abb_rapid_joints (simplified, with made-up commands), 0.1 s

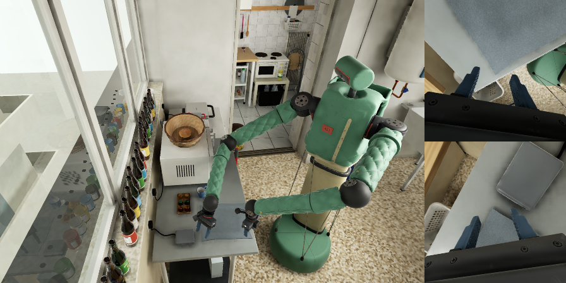R joints 46 42 -54 80 47 -70 -148, 922 -369 64, 34 0 -94, -1 -100 0, 57. L joints 91 1 -127 82 96 -53 -12, 738 -167 64, 0 0 -100, -100 2 0, 57. Torso joints 923. Camera 1555 210 1379, -62 -50 -61, -64 77 1
T_ROB_R: MoveAbsJ [45.5,41.5,-53.9,80.5,47.4,-70.0,-148.0], v10, fine, tool0;
T_ROB_R: g_MoveTo 57.0;
T_ROB_L: MoveAbsJ [90.7,1.2,-127.3,82.5,95.7,-53.1,-11.6], v10, fine, tool0;
T_ROB_L: g_MoveTo 57.0;
Set_torso [923.0];

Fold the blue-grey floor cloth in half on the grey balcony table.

T_ROB_R: MoveAbsJ [45.0,40.9,-54.2,79.1,47.4,-68.6,-149.4], v80, fine, tool0;
T_ROB_L: MoveAbsJ [89.1,1.5,-127.2,82.1,94.0,-52.5,-10.7], v80, fine, tool0;
